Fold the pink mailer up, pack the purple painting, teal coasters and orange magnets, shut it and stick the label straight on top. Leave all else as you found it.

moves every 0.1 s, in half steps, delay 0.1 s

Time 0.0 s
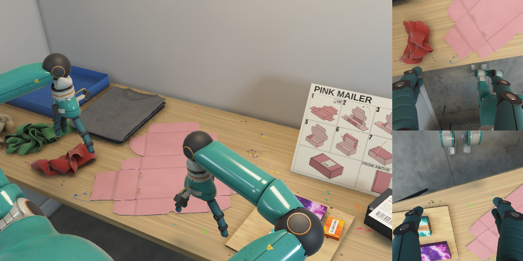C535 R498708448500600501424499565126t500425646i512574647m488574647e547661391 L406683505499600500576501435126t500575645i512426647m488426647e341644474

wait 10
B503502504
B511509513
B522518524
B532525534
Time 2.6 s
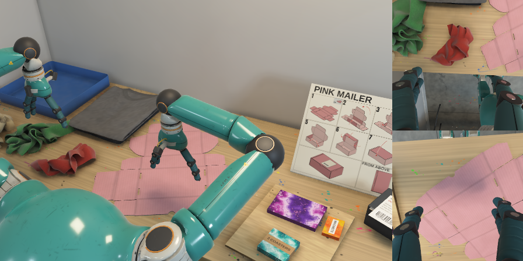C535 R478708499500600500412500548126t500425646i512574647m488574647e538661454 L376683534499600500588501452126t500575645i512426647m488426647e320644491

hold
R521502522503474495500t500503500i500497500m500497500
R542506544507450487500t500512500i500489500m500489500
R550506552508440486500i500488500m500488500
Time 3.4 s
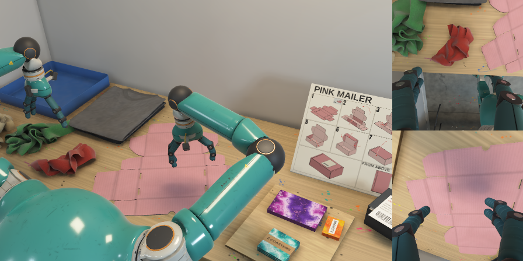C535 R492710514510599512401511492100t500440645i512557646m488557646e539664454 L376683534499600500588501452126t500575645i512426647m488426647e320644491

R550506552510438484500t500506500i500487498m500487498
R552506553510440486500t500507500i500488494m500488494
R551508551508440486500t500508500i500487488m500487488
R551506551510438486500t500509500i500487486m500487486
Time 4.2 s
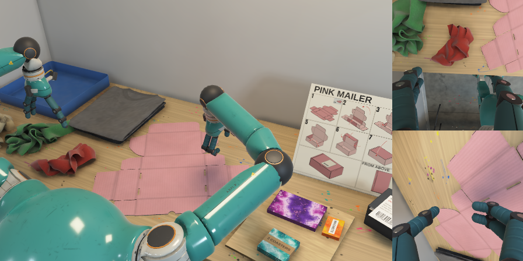C535 R514712537509593535448534421055t500459641i512532632m488532632e543670451 L376683534499600500588501452126t500575645i512426647m488426647e320644491

R553508551510438484500t500510497i500497498m500497498
R551506551510438486500t500498501i500499499m500499499
R549506550509442488500t500499498
R529504530506464491500t500500495
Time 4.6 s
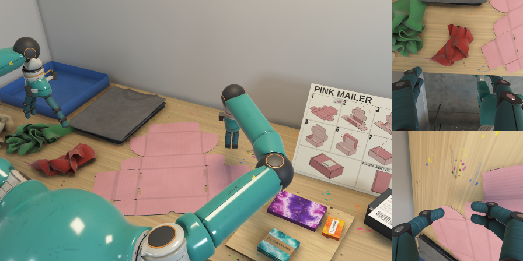C535 R526713549501590544492544410046t500467635i512530630m488530630e544674451 L376683534499600500588501452126t500575645i512426647m488426647e320644491

Rt500503497i500497499m500497499
R500500500t500509497i500492498m500492498
Rt500500499i500499500m500499500
Rt500506497i500497500m500497500
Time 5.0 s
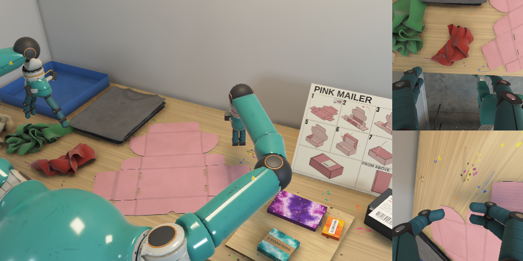C535 R528714552498589545503546411037t500471630i512526629m488526629e543675452 L376683534499600500588501452126t500575645i512426647m488426647e320644491

R500500500t500497500i500505502m500505502
Rt500498500i500504501m500504501
L504502499499500498500
L513504497498498493500
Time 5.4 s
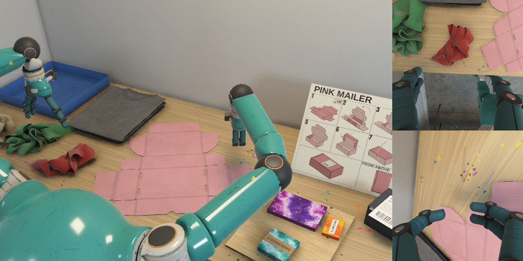C535 R528714552498589546502546411041t500470629i512529631m488529631e544675452 L377683534499600500588501452126t500575645i512426647m488426647e320644491

L522508495497496489500e498500501
L531510494496496484500e496500499
L539510492495494480500e496504501
L548510490492492475500e495510503
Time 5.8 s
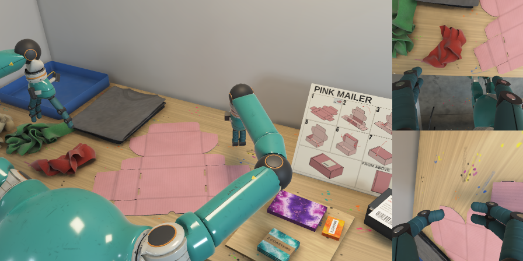C535 R528714552499589546502546411043t500469629i512530631m488530631e544675452 L383685533511599497589489456126t500575645i512426647m488426647e319645491

L557508488489490470500e495510505
L564506484484486465500e495512505
L569500481483484462500e493512504
L575494480480482460500e492514506
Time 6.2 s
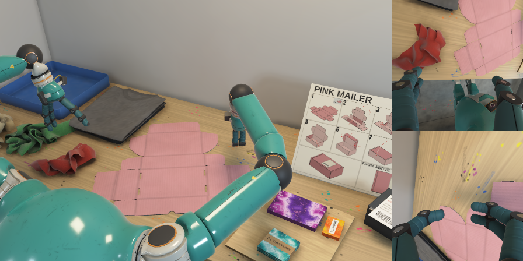C535 R528714552499589546502546411043t500469629i512530631m488530631e544675452 L396686530532594490588467465126t500575645i512426647m488426647e319647492

L582486480474478456500e494516509
L584478481468472455500
L583470484463470453500
L581462490459466452500
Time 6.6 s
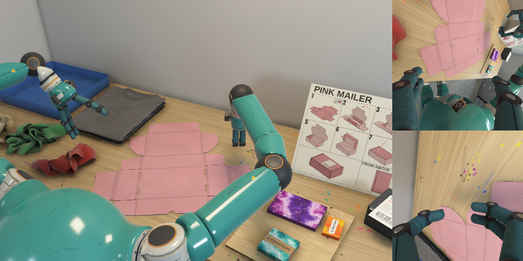C535 R528714552499589545502546411043t500469629i512530631m488530631e544675452 L414682526562576482576436490126t500575645i512426647m488426647e317650494

L577454497453462452500
L573450507448460455500
L564448517441458458500e496522515
L556450531435454458500e496524515
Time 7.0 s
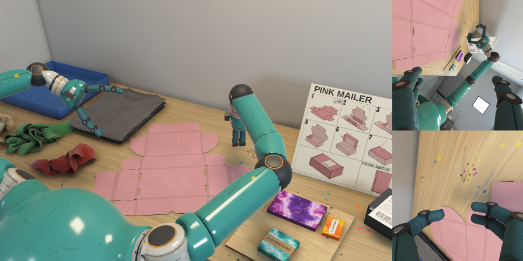C535 R528714552499589546502546411043t500469629i512530631m488530631e544675452 L431671526588543482547419535126t500575645i512426647m488426647e317653496

L545458543432452461500e498520514
L533470554427452464500
L524484564424450468500
L516506572420450473500
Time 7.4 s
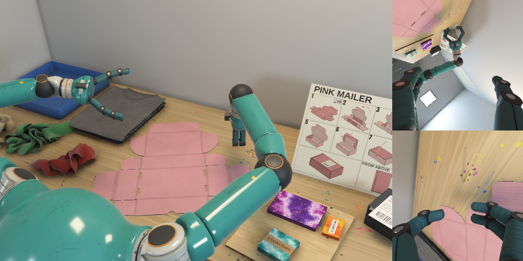C535 R528714552499589546502546411043t500469629i512530631m488530631e544675452 L440663536599512502505444583126t500575645i512426647m488426647e316658499

L508528572417450478500
L499550568415448484500
L490570561416448490500
L482588551419448495500
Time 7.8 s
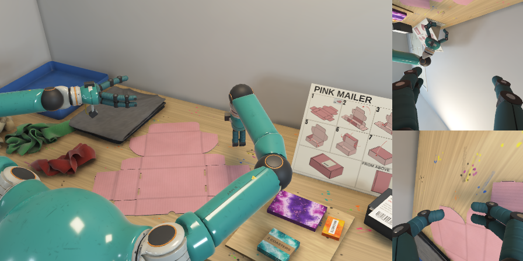C535 R528714552499589546502546411043t500469629i512530631m488530631e544675452 L441670552593509535465504594126t500575645i512426647m488426647e317662503

L477600540421448500500
L474604526426450505500
L477596517433454509500
L484586506441460513500e526518536
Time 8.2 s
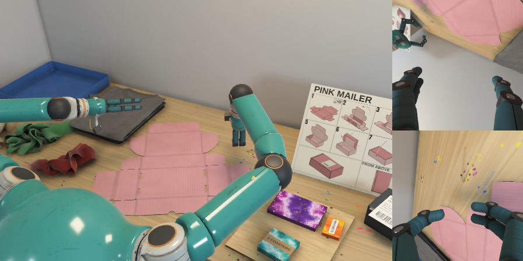C535 R528714552499589546502546411043t500469629i512530631m488530631e544675452 L435692560576536555435549558126t500575645i512426647m488426647e319665508

L492570498448466515500e533514540
L499554489454472519500
L503546482457478524500
L507534473462486525500
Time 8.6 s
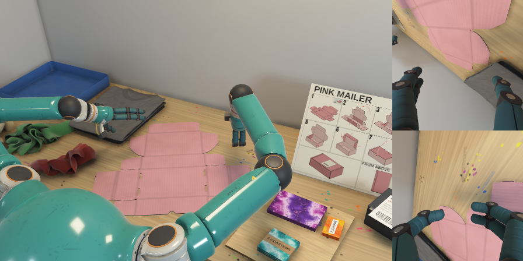C535 R528714552499589546502546411043t500469629i512530631m488530631e544675452 L433707559556564552419555520126t500575645i512426647m488426647e326668516

L508526463466490526500e550498538
L503520457470494527500
L500512454472496528500
L498508454474498528500
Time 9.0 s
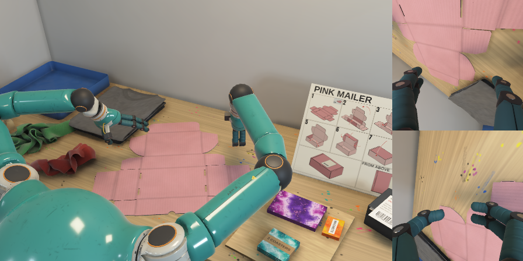C535 R528714552499589546502546411043t500469629i512530631m488530631e544675452 L434713550539585537409541502126t500575645i512426647m488426647e336669524

L497504458478500527500
L494500459481502524500e541490517
L493496463484504521500e530484510
L494494467487504519500
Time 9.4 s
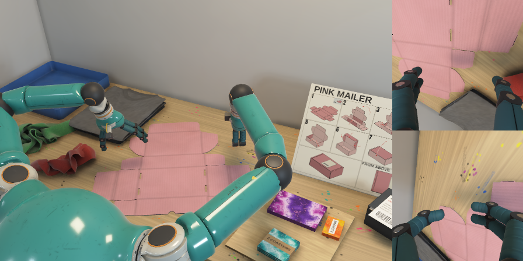C535 R528714552499589546502546411043t500469629i512530631m488530631e544675452 L433714541522595522403523497126t500575645i512426647m488426647e345668529

L494496474490504516500
L495496480493502513500
L495496486496502509500
L498498493497502505500
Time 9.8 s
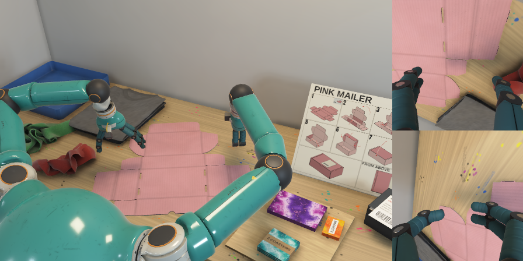C535 R528714552499589546502546411043t500469629i512530631m488530631e544675452 L431713535511598515401512498126t500575645i512426647m488426647e350666530

L499498498
hold
hold
hold
R498516506 L500516506t500492500i500508500m500508500
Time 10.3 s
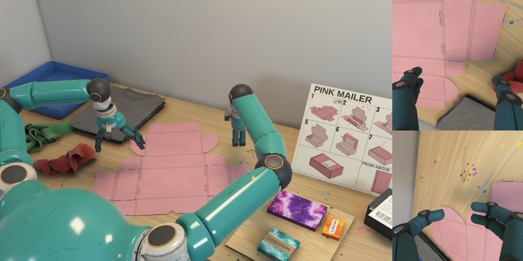C535 R528714552499589546502546411043t500469629i512530631m488530631e544675452 L431712535510599514401510499126t500575645i512426647m488426647e351665531

R497532510 L499532510t500488500i500512500m500512500
R499540512 L499540512500498500500t500489500i500511500m500511500
R499538512 L497540512t500491499i500509499m500509499
R497538512 L497540512t500494500i500504500m500504500
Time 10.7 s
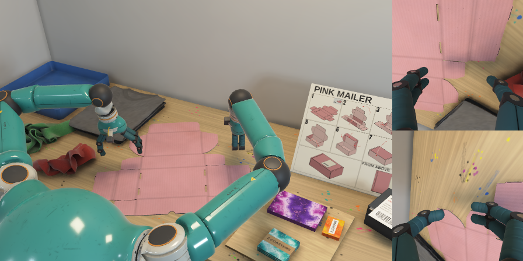C535 R528720554499589545502545411043t500469629i512530631m488530631e543678453 L431719537510599514401510498109t500563646i512438647m488438647e351668531

R497538512 L497536512t500498500i500499500m500499500
R499534512 L499534510t500497502i500506501m500506501
R499534510 L500534508t500502500i500502500m500502500
R498530506 L500530506t500495501i500505501m500505501
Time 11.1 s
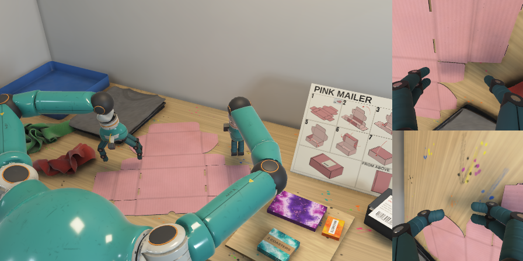C535 R527728556499589545502545411043t500469629i512530631m488530631e542682455 L430727539510599514401510498100t500559647i512442647m488442647e350671532

R499524504500498500500 L499526504t500482500i500513501m500513501
R499522502 L499522502t500498500i500502500m500502500
R500520500 L500520500t500492500i500507500m500507500
R500518500 L500518500t500510499i500492499m500492499
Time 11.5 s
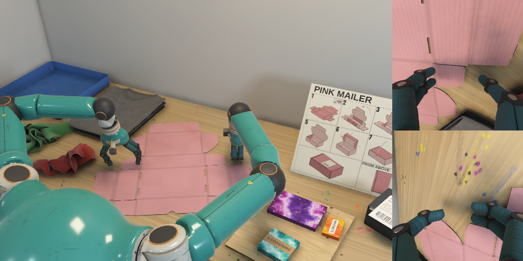C535 R527733557498589545503545411043t500469629i512530631m488530631e541685456 L430732540510598514401510498084t500551647i512450648m488450648e350673532

R500516500 L500516500e498498499
R500510500e500496500 L500510500i500493499m500493499
R500508500 Lt500504499
Lt500504499
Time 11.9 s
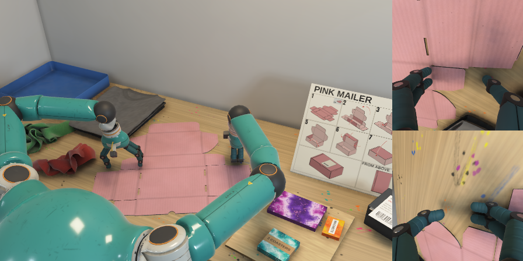C535 R527735557498589545503545411043t500469629i512529630m488529630e541686456 L430734540510598514401510498096t500556646i512443647m488443647e350673532

Lt500504499
R501506498i500501501 Lt500504499
R501504490 L499506489
R501502480m500501501 L499506481
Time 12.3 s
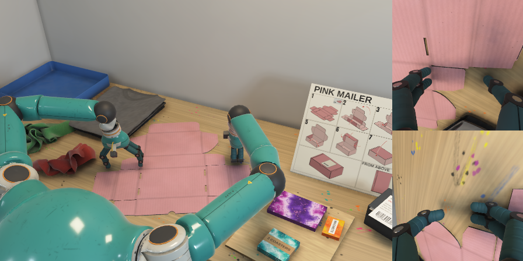C535 R527735556498589545503545411042t500469629i512528630m488529630e542685455 L430735539510598515401510498099t500559645i512443647m488443647e350673532

R504500470500504500500i500502501 L500506477
R503500466500506500500i500502501 L501504480499504498500t500501500
R503500464501508498500m500501500 L500504485499508498500
R504500462500510500500i500501500 L500504494499510498500
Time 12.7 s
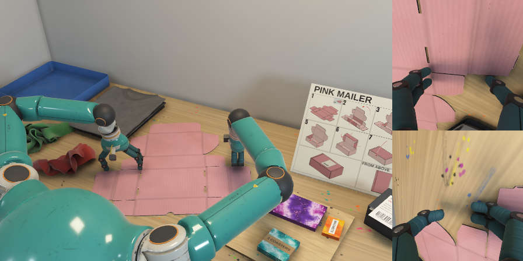C535 R528735549500589545500545411043t500469629i512530631m488529631e546685450 L430735535510598514401510501102t500561645i512443647m488443647e350673532

R505500458500512500500 L499504498499510498500t500499501
R504500453500512500500i500500499 L498504499501512498500t500498501
R502500453500512500500 L498504499501514498500
R501500455500514500500 L500506500501514498500t500497501
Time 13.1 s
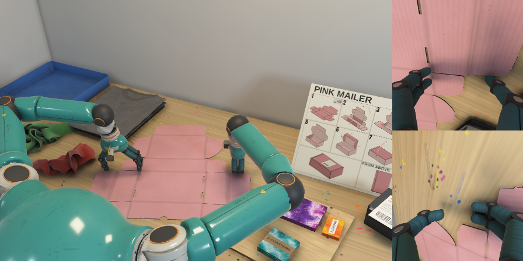C535 R528735541504589545493545411043t500469629i512530631m488529631e550684444 L430735535511598513401510509101t500561645i512443647m488443647e350673532

R500502454500514500500 L500506500499514498500
R500502454500512500500 L500506500499514498500t500497501
R498502454500512500500 L499506502501514498500t500496501
R498502454500514500500 L499506502501514498500
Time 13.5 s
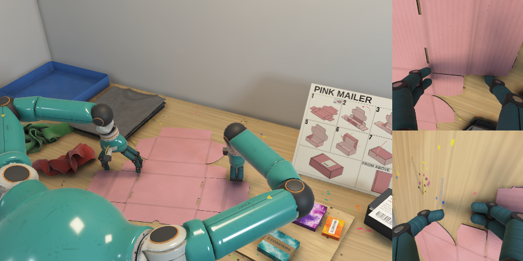C535 R529735531508589545484546412043t500469629i512530630m488529630e554682436 L430735534512599512402510518101t500560645i512443647m488443647e349674532

R496502453500514500500e512488470 L499506502499514498500t500496501
R493500455500512500500e509484473 L500506500499516498500
R493500455498512499500 L500506500501516496500
R493500457500514500500 L500506500501514496500
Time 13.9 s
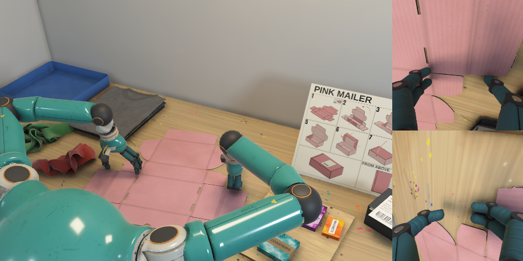C535 R528735520513589544475546414043t500469629i512530630m488529630e557680430 L430735534512599511405509528099t500559646i512443647m488443647e348674531

R491502456500514500500 L500506500499514498500
R489502456500514500500 L499506502499516498500
R487502455500514500500i500500501 L499506502499516498500
R486502457500512500500 L500506500499514498500t500498500
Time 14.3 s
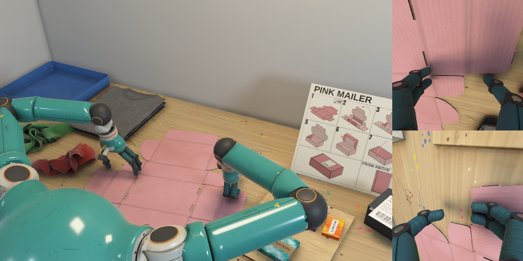C535 R525735509517589542465545418043t500469629i512529630m488529630e559678423 L430735534514599509408509539098t500558646i512443647m488443647e347674531

R488502460500512500500 L499506502499514496500
R489502464500510500500m500502500 L499506502499512496500
R491502473498508499500i500501500 L500506500499510498500
R492502481498506499500 L502506501499508498500
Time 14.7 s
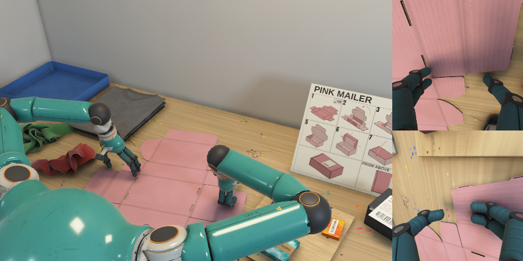C535 R523735502520589541460545421043t500469629i512529631m488530630e560678420 L429735533515599508411509545098t500557645i512443647m488443647e346674531

R496502491i500502500 Lt500500501
R499502498m500501501
Rm500501501
hold
hold
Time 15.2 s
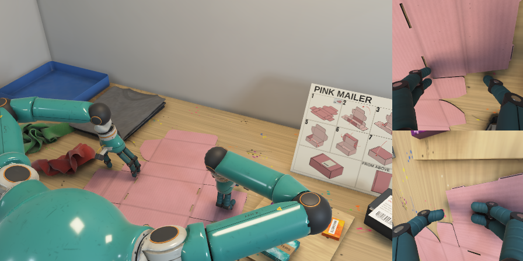C535 R522735500521589539458545421044t500469629i512530631m488530631e560678420 L430735533515599508412509547098t500558646i512443647m488443647e347674531

R501502504 L501506504 B499500500
R505502505 L504506507t500501500 B497500500
R508502508 L508506510 B495501500
R510502511 L510506511 B494502500
R511502513 L511506513 B493502501
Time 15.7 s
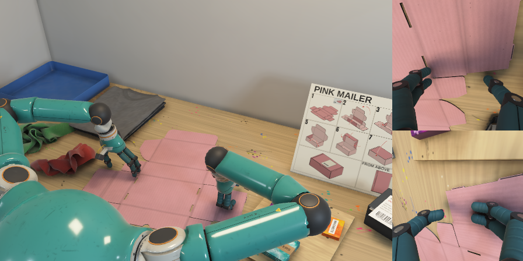C535 R523735500521590539458545421044t500469629i512530631m488530631e558678419 L430735533515599508412509547099t500558646i512443647m488443647e347674530

R512502516 L514506516t500500499 B491502501
R516502517 L516506519t500501499 B489502501
R518502519i500499500 L517506521 B488503501
R520502520m500499500 L519504522 B487503501
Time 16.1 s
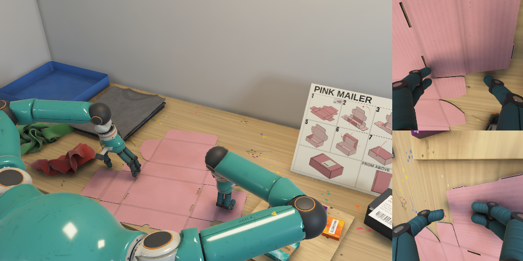C535 R522735500521590539458545421044t500469629i512531631m488530631e555678416 L430735534515599508412510547098t500558645i512443647m488443647e346675528

R521502522 L521504522 B486503501
R521502524502502499500 L523504525e517502506 B485503501
R523502525 L523504525t500501501e519502507 B485503501
R523502525 L523504525e521502506 B484504501
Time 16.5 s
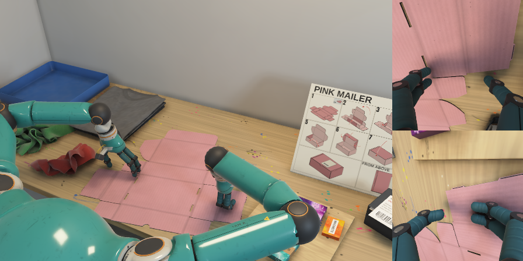C535 R522735500521589540458545421044t500469629i512530631m488530631e551678413 L430735534515599508412510547099t500559645i512443647m488443647e346676524

R524502525 L524506525 B484504501
R524502525 L524506527 B484504501
R523502525 L522506526498502499500 B484503501
R523502525 L523506525 B485503501
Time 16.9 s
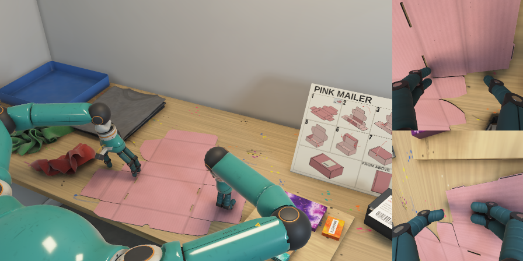C535 R522735500521589540458545421043t500469629i512529631m488529631e546679410 L430735534515599508413510548099t500558646i512443647m488443647e347677520

R523504523 L521506524 B485503501
R521504522500500500500 L521506524 B486503501
R520504520m500501500 L519506522 B487503501
R518502519i500501500 L518506519 B488503501
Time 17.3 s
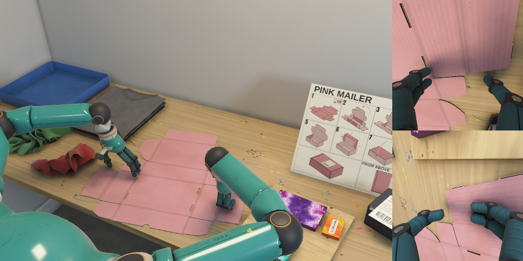C535 R522735500521589540458545421043t500469629i512529631m488529631e541680408 L430735534515599508413509548099t500559646i512443647m488443647e348678517

R516502517 L516506517 B490503501
R513502514e499498504 L513506514 B491502501
R511502513e498494506 L509506513499500498500e506498500 B492502500
R508502510 L508506510e502500501 B494501500
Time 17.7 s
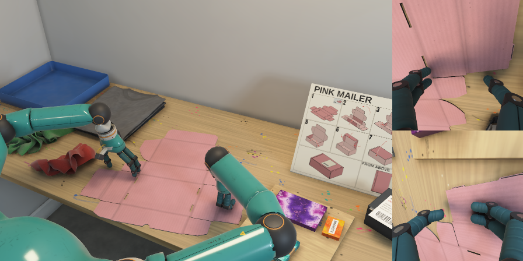C535 R522735500521589540459545421043t500469629i512529630m488529630e538680407 L430735534515599508413509548099t500558646i512443647m488443647e348679515

R506502508 L506506508e500504500 B496501500
R505502503500502500500 Le502504501 B498501501
hold
L499506502
